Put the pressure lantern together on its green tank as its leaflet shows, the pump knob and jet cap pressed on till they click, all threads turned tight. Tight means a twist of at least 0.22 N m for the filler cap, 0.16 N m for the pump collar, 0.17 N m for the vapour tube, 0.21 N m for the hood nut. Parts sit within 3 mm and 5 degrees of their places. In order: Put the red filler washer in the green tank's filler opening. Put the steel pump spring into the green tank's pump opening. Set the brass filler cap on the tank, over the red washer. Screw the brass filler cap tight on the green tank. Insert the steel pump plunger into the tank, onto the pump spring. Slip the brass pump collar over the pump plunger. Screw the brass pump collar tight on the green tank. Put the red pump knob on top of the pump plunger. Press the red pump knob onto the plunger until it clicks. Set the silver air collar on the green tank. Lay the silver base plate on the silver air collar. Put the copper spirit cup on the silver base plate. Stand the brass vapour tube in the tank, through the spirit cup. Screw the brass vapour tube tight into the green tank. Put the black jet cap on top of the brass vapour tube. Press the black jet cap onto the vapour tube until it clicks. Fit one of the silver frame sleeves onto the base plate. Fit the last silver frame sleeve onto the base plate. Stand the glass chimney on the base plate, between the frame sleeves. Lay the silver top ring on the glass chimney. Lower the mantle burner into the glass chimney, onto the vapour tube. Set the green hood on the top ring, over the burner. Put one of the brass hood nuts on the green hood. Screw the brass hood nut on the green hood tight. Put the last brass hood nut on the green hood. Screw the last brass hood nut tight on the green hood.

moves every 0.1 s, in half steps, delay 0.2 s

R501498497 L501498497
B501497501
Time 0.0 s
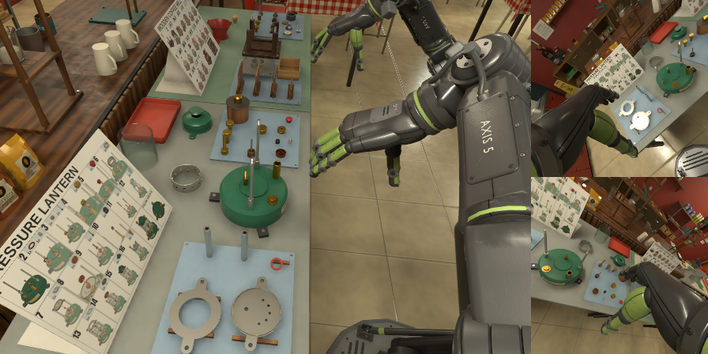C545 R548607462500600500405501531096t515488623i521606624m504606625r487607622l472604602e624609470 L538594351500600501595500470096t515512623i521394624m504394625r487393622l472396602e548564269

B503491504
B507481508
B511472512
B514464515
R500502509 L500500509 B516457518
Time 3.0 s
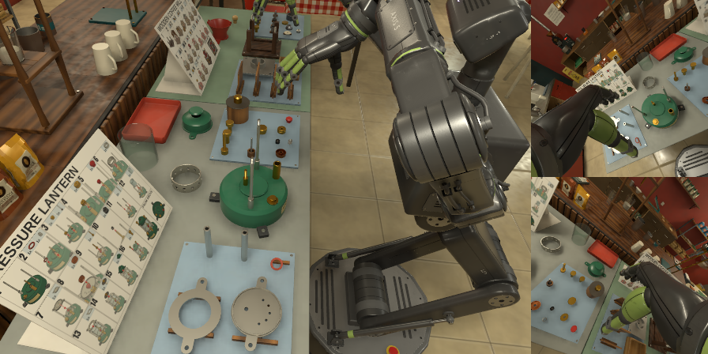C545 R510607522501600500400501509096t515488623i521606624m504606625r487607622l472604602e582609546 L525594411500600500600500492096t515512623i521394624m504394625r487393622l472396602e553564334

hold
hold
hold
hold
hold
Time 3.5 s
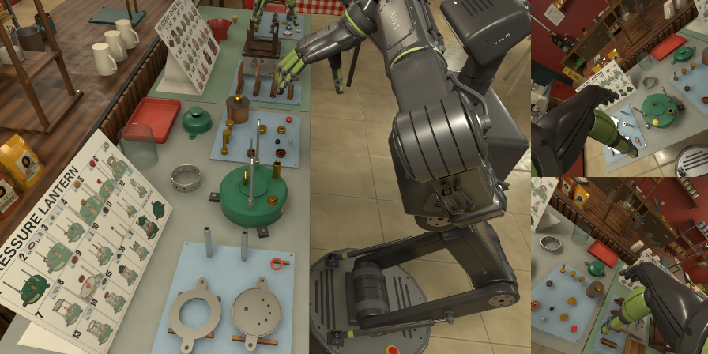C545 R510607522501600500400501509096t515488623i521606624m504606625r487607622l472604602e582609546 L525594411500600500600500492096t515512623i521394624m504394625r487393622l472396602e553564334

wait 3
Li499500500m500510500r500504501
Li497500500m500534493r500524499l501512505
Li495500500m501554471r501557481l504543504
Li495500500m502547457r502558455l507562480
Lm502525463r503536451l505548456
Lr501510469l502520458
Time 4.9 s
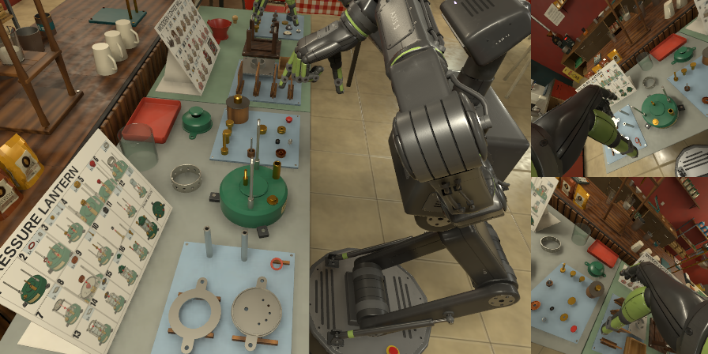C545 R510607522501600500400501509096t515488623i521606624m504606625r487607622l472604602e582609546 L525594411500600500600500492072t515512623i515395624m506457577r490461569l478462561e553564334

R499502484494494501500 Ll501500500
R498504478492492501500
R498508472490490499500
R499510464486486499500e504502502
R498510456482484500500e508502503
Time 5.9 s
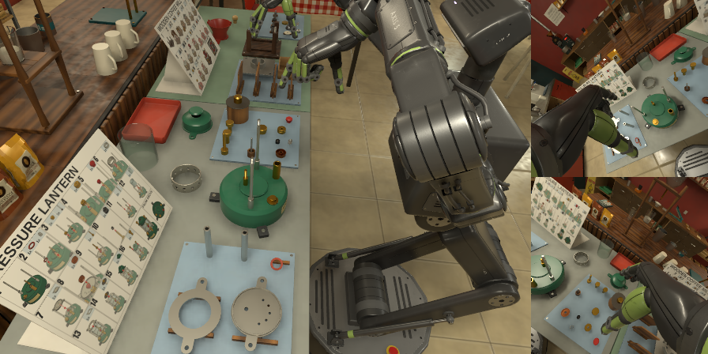C545 R509611507504597478401502490096t515488623i521606624m504606625r487607622l472604602e583612547 L525594411500600500600500492072t515512623i515395624m506456575r490460566l479461560e553564334

R512498429457482494500e506512503
R516490428453484492500e506514503
R518482430449486490500e508510503
R517476434445488489500e512510505
R515466441441492485500
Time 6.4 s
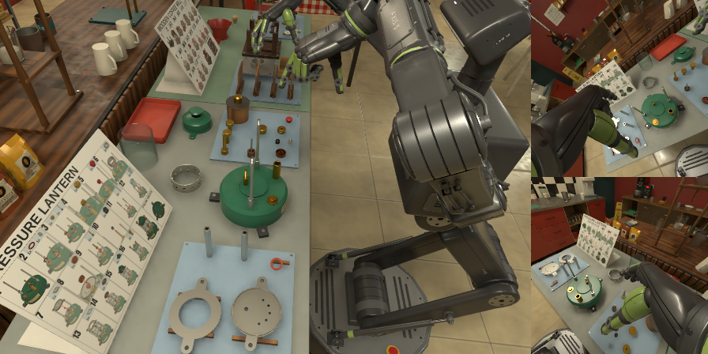C545 R511612489514585449403500474096t515488623i521606624m504606625r487607622l472604602e584614548 L525594411500600500600500492072t515512623i515395624m506456575r490460566l479461560e553564334

R510460449438496481500
R505456459436500475500e510516503
R498454472435504469500e514512505
R491452485435506465500e512512503
R482458496435508461500e510512501
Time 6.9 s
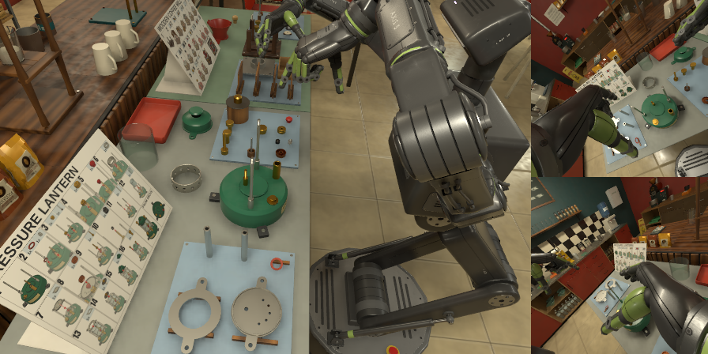C545 R515601470529537412405498468096t515488623i521606624m504606625r487607622l472604602e586618548 L525594411500600500600500492072t515512623i515395624m506456575r490460566l479461560e553564334

R472466506436510455500e508512503
R463478515437510447500e508514503
R458492522439508441500e508512503
R454502526439506439500e504510502
R452512530438502435500e502514500
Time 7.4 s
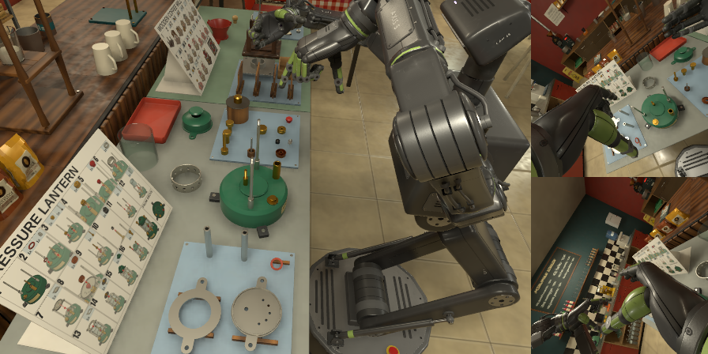C545 R508588471521468408406518472096t515488623i521606624m504606625r487607622l472604602e588621549 L525594411500600500600500492072t515512623i515395624m506456575r490460566l479461560e553564334

R452520530438498429500e502516500
R454522530434494427500e500510500
R458518528427490424500e502514500
R462510525421484422500
R466502525413478421500
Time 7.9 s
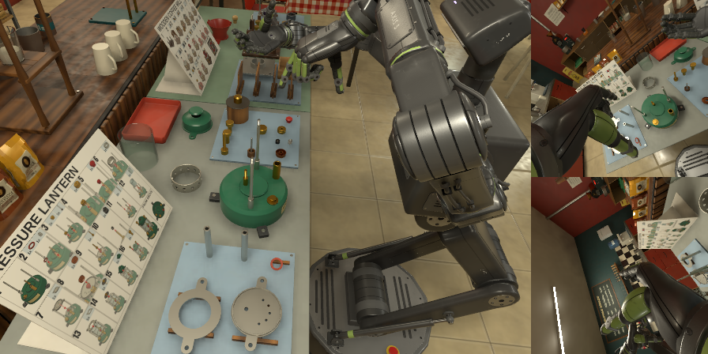C545 R494590480486422439426549455096t515488623i521606624m504606625r487607622l472604602e589625549 L525594411500600500600500492072t515512623i515395624m506456575r490460566l479461560e553564334

R468496523409474421500
R465498519411472423500e488510495
R459508517415476423500e483514493
R449530516419480417500e475512490
R445554509426482410500
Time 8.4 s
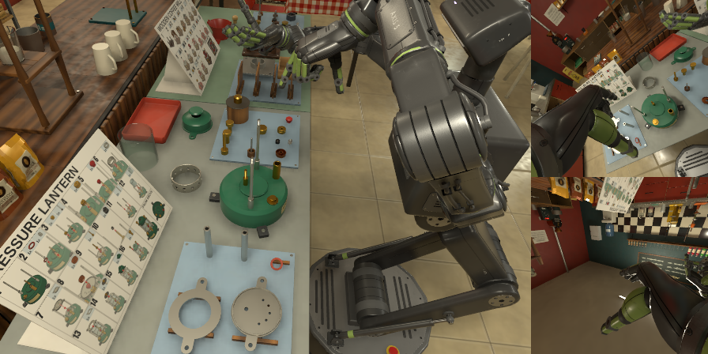C545 R480593490425434499479524405096t515488623i521606624m504606625r487607622l472604602e587628549 L525594411500600500600500492072t515512623i515395624m506456575r490460566l479461560e553564334

R448572500436486411500
R459578493449490416500
R473578486459492421500
R488572481466492429500
R498566476472490434500
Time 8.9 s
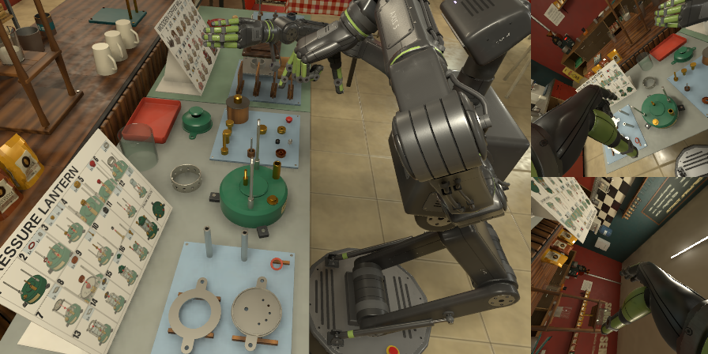C545 R465613493401515507488469406096t515488623i521606624m504606625r487607622l472604602e579630545 L525594411500600500600500492072t515512623i515395624m506456575r490460566l479461560e553564334

R508556473475490438500e471488486
R516544473479492442500
R520534474481492447500
R524528474484490451500
R526520476486490455500e479488488
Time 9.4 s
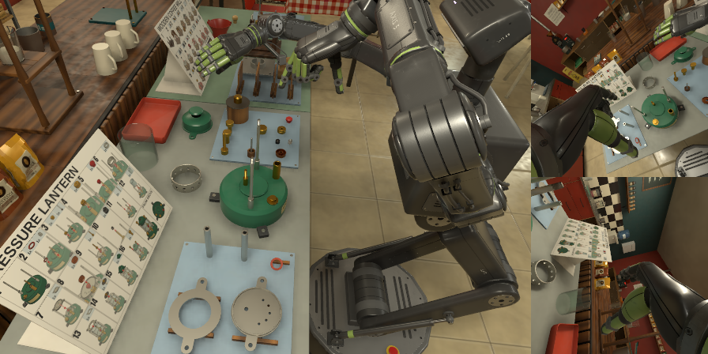C545 R465633486429570488471456415096t515488623i521606624m504606625r487607622l472604602e570628541 L525594411500600500600500492072t515512623i515395624m506456575r490460566l479461560e553564334

R526512478489492461500e481484490
R524506480489492467500
R523504482491494471500
R521500484494494474500
R519498488494494480500
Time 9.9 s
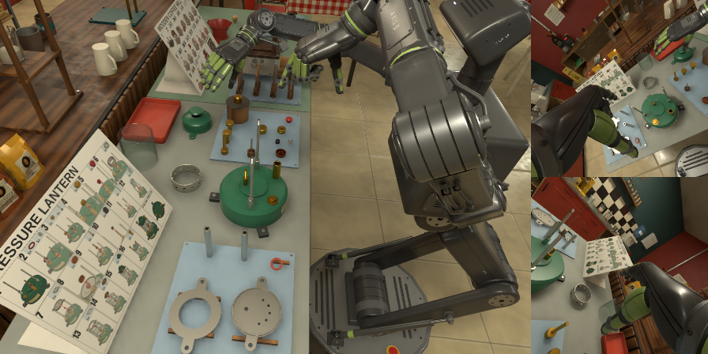C545 R473639480464589472461458418096t515488623i521606624m504606625r487607622l472604602e565626538 L525594411500600500600500492072t515512623i515395624m506456575r490460566l479461560e553564334

R513498491495496486500
R509498493497498490500
R508498495499500494500
hold
hold
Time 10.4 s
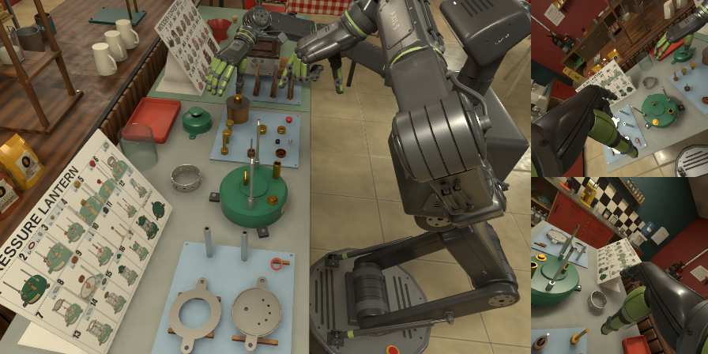C545 R478640477481592466457461418096t515488623i521606624m504606625r487607622l472604602e562625536 L525594411500600500600500492072t515512623i515395624m506456575r490460566l479461560e553564334

hold
hold
hold
R502496498
R504494496
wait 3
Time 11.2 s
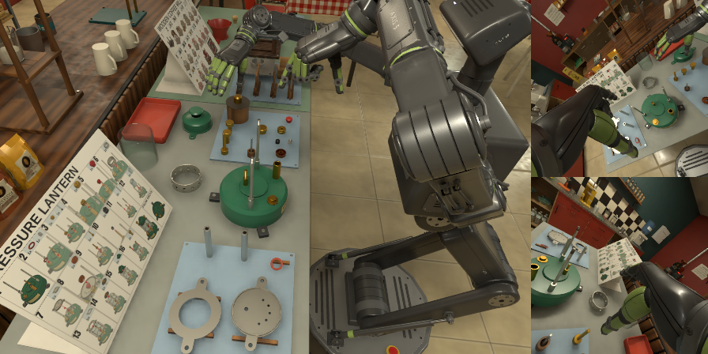C545 R478639476482592466457462418096t515488623i521606624m504606625r487607622l472604602e562625536 L525594411500600500600500492072t515512623i515395624m506456575r490460566l479461560e553564334

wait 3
R502498498
hold
L502500496t500498501i500504501
L499526486502502500500t500488502i500517502
L496560472506504499500t500488501i500517501
L493586460510506497500t500488500i500513500
L492596455510508497500t500493500i500511500
L492600455510508497500i500511500e498566432
L492600456510508499500t500496498i500505500e504568433
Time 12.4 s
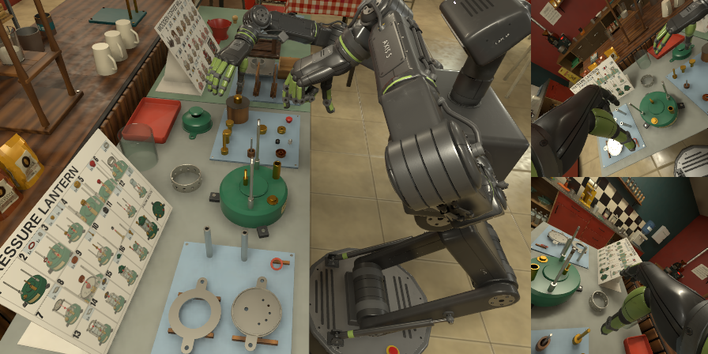C545 R478639476482592466457462418096t515488623i521606624m504606625r487607622l472604602e562625536 L524606407501600504599500489051t515500626i515413625m506456575r490460566l479461560e551572326

L492600456510508499500t500491500i500504500e509576435
R502498500 L492600456510508497500t500489500e515580439
L490600457510508497500t500495500i501506499m500500499e523580442
L490600457510508499500t500501500i500501500
L492600456510508499500t500497500
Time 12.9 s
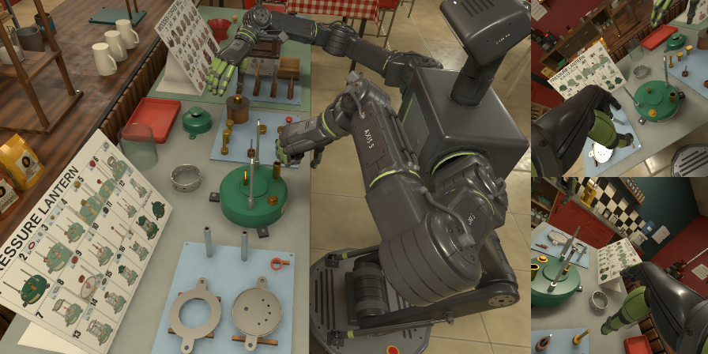C545 R478639476482592466457462418096t515488623i521606624m504606625r487607622l472604602e562625536 L521634395504599513598499481034t515489625i515423625m506456575r490460566l479461560e552592307

L492598456510508497500
L492598458510506497500t500499500i500501500m500500501
L490600459510506499500t500487498i501514498m500500499r500500498l500500498
L490598459510508499500t500498500i500499500m500500501r501500500l500499500
L493592460508506499500l500500501
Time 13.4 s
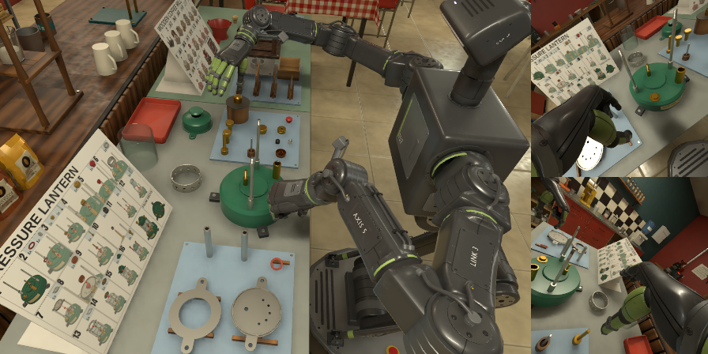C545 R478639476482592466457462418096t515488623i521606624m504606625r487607622l472604602e562625536 L518662384507597522596499474030t515485625i515424625m506456574r490460566l479461560e564613294

L493580466508504499500m500500501r500500501l500500501
L494566472506506499500
L496550478504504500500e508506495
L497536484504502500500e502502500
L499520490
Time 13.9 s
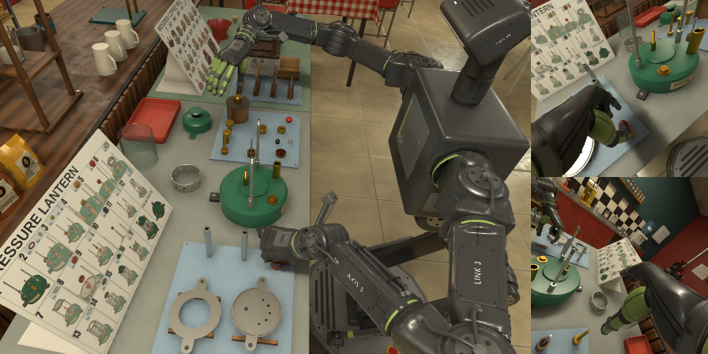C545 R478639476482592466457462418096t515488623i521606624m504606625r487607622l472604602e562625536 L515686374510595529594500467028t515482625i515424625m506456575r490460566l479461560e573622289

L502508496
L502500498500500500500
hold
L500498500
hold
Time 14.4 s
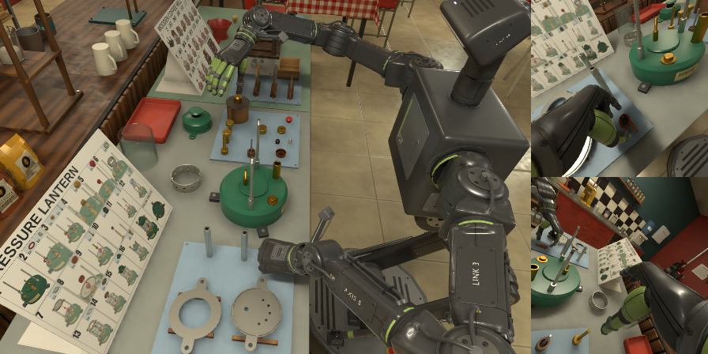C545 R478639476482592466457462418096t515488623i521606624m504606625r487607622l472604602e562625536 L515692372511595531594500466028t515483625i515424625m506456575r490460566l479461560e574623289

hold
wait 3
L504496502
hold
hold
hold
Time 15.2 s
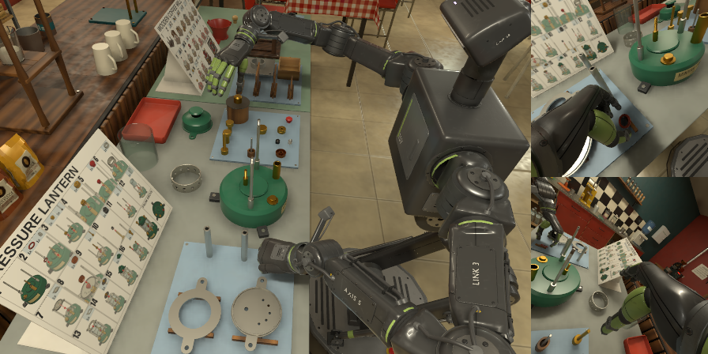C545 R478639476482592466457462418096t515488623i521606624m504606625r487607622l472604602e562625536 L515692372511595531594500466028t515483625i515424625m506456575r490460566l479461560e574623289

L500500500
L498506502
L498508502
L500508502
L500508502
L502510502
L502510500
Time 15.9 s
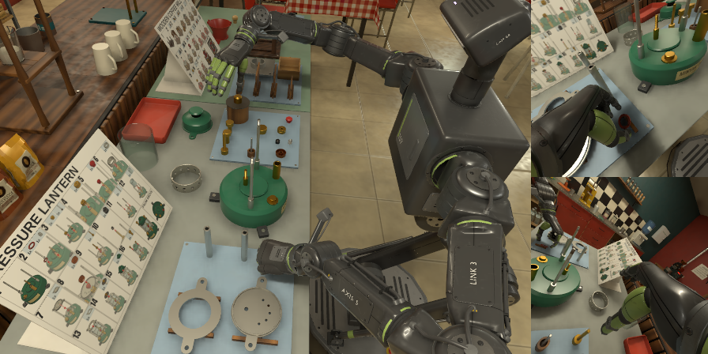C545 R478639476482592466457462418096t515488623i521606624m504606625r487607622l472604602e562625536 L514694372511595531594500466028t515483625i515424625m506456575r490460566l479461560e572623289

L502510500
L502508500
L502506500
L502504500
L502498500
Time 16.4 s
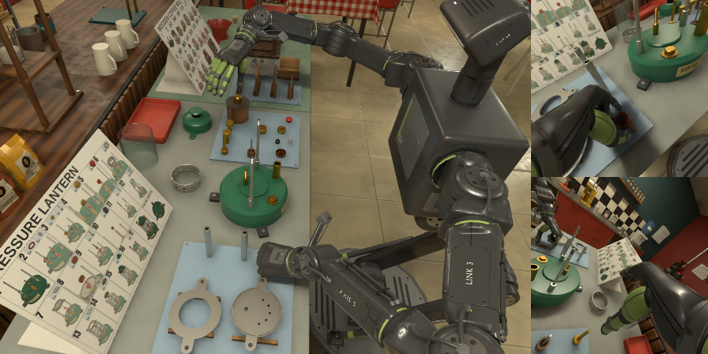C545 R478639476482592466457462418096t515488623i521606624m504606625r487607622l472604602e562625536 L514697372511595531594500466028t515483625i515424625m506456575r490460566l479461560e571624290

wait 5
Lt500498500i500501500
Lt500487500i500512500
hold
Lt499489500i500512500
Lt500497499i501504499m500500499r500500499l500500499
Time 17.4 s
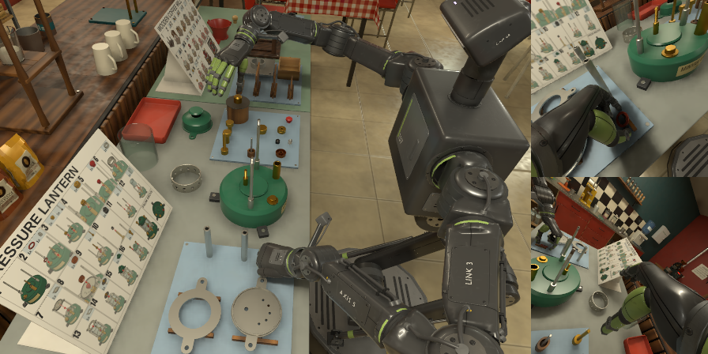C545 R478639476482592466457462418096t515488623i521606624m504606625r487607622l472604602e562625536 L514697372511595531594500466023t515479625i515426626m506456575r490460566l479461560e571624290

Lt500493498i501507498m500500497r500500497l501500497
Lt500496498i500505498
Lt500497499i500504499m500500497r500500497l501500497
Lm500500497r500500497
Lt500499500i501504499m500500497r500499498l500499498
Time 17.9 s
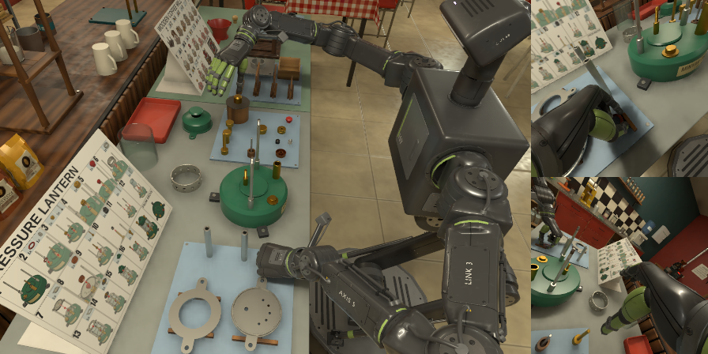C545 R478639476482592466457462418096t515488623i521606624m504606625r487607622l472604602e562625536 L514697372511595531594500466005t515467623i516437625m506456572r490460564l479461557e571624290

Lm500500497r500499498
Lt500498500i501505499m500500497r500499498l500499498
L502498500t500498500i500506499m500500497r500499498
Lr500499498l500499498
Lt500498500i501506499m500500498
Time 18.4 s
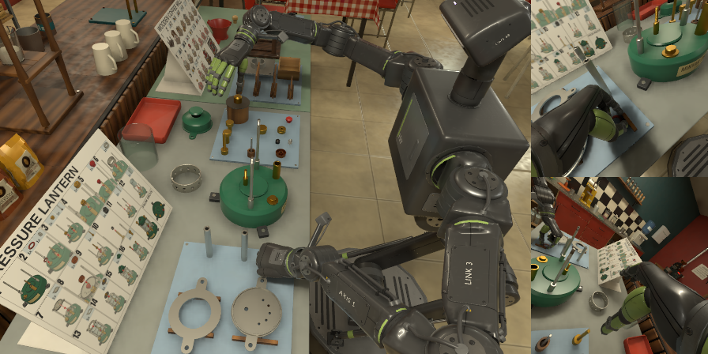C545 R478639476482592466457462418096t515488623i521606624m504606625r487607622l472604602e562625536 L514697372511595531594500466004t516465623i516437625m507456568r490459560l479460554e571624290

Li501507499r499499498
Li501507498
hold
Lt500501500i501504499m500500501r500500501
Lt499502500i500503499m500500502l500501501
Lt499503501i500502500m500500503r500501502l500501502
Lt500505501i499500500m500500509r500502508l501502507
Lt500504501i500501500
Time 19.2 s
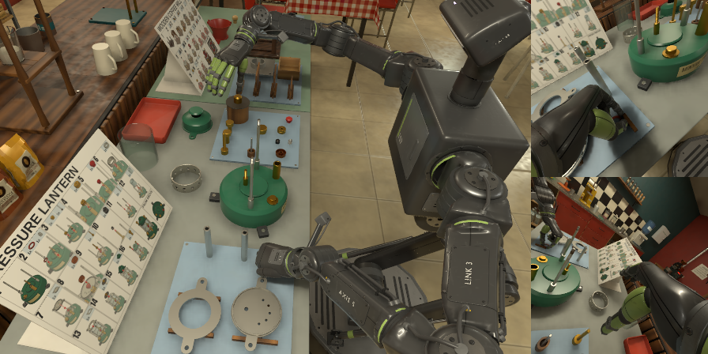C545 R478639476482592466457462418096t515488623i521606624m504606625r487607622l472604602e562625536 L514697372511595531594500466001t516463623i516438625m507456565r490458558l478459553e571624290

hold
Ll500500501
hold
Li500503499
hold
Li501504499
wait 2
L502484500t500510500i500494500
L502470500496498500500t500514500i500488500
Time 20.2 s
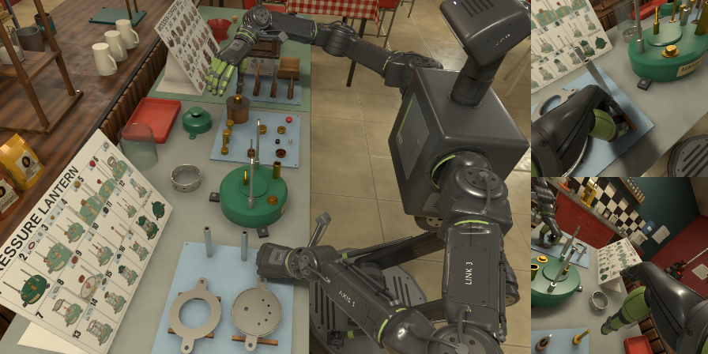C545 R478639476482592466457462418096t515488623i521606624m504606625r487607622l472604602e562625536 L514697372511595531594500466007t515468624i515437625m507456574r490460566l479461560e571624290

L502468498486494505500i499487500
L501472494477492508500i499493500
L501476492471490509500
L501478492471490509500
L503482494473490508500
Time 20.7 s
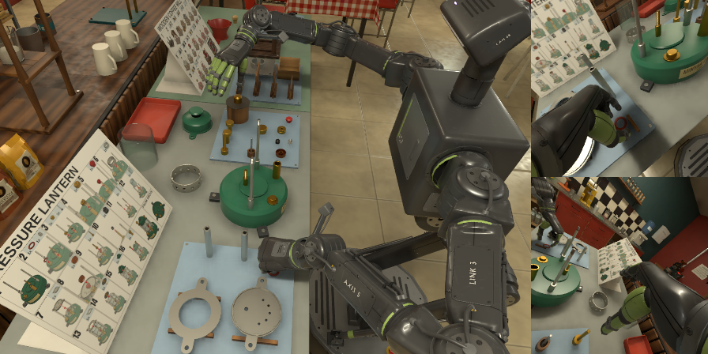C545 R478639476482592466457462418096t515488623i521606624m504606625r487607622l472604602e562625536 L514691371507597522595500470026t515481624i515424625m507456575r490460566l479461560e571623290

L503486494476492506500
L502492496486496503500
hold
L502498500
hold
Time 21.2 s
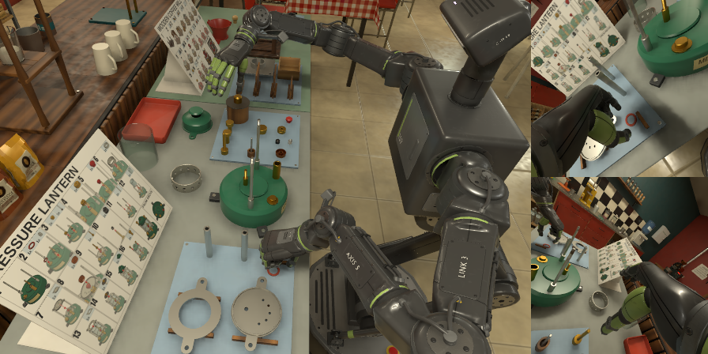C545 R478639476482592466457462418096t515488623i521606624m504606625r487607622l472604602e562625536 L514688369500600500597500478027t515482624i515424625m507456575r490460566l479461560e565622293

hold
Lt500503501i500496501
Lt500512502i500486502
Lt500522501i500478500
Lt500524498i501477497
Lt500517497
hold
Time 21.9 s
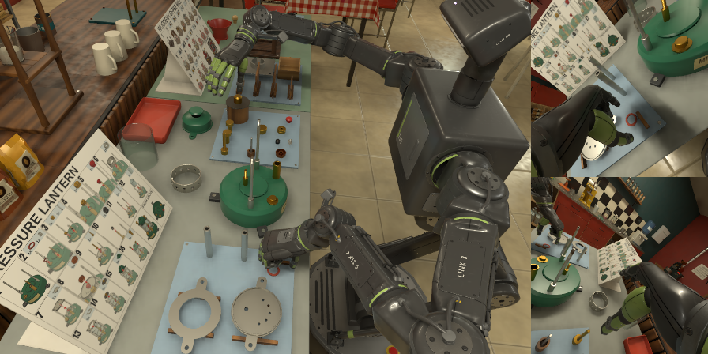C545 R478639476482592466457462418096t515488623i521606624m504606625r487607622l472604602e562625536 L514688369500600500597500477047t515495626i514409627m507456575r490460566l479461560e565622293

Li500498499
hold
Lt500495501i499509501
Lt500489501i499518497
Lt500486501i500516495
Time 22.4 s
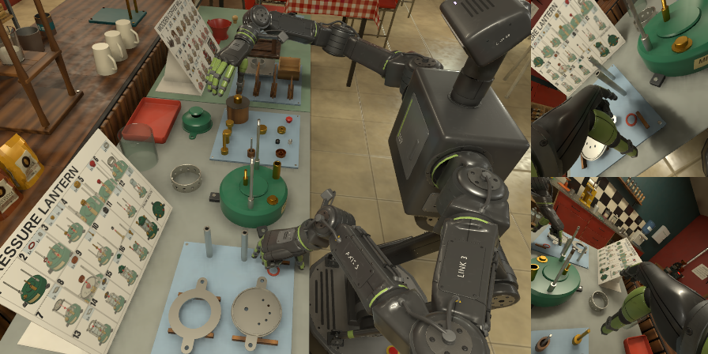C545 R478639476482592466457462418096t515488623i521606624m504606625r487607622l472604602e562625536 L514688369500600500597500477071t515512623i515395624m507456575r490460566l479461560e565622293

Lt500488497i501515484
Lt500490491i501512486
Lt501488483i500503492
Lt501491485i501503497
Lt500495497i500501499
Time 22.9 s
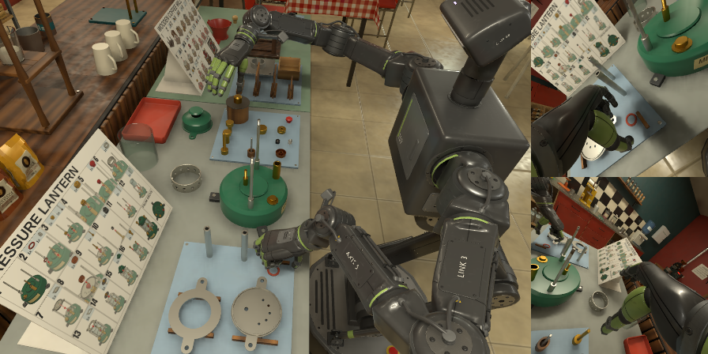C545 R478639476482592466457462418096t515488623i521606624m504606625r487607622l472604602e562625536 L514688369500600500597500477039t515493621i516422610m507456575r490460566l479461560e565622293

Lt499499504i501505498m500500497r500500498l500499498
Lt499500499i500501500m499500500r501500500l501500500
Lt500497496i500502499m500500499r500500499l501500500
Lt501499495i500499500m500500501r500500501l500500501
Lt500500499
